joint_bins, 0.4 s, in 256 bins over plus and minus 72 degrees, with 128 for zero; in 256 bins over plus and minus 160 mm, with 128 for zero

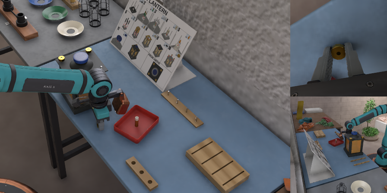R joints 34 -6 119 0 66 4, 480 -284 834, 0 0 -100, 62 78 0, 22. Base. Camera -427 -956 2105, 63 33 -70, 50 -86 4

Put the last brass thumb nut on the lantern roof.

128 126 122 128 135 125 0 128 128 128
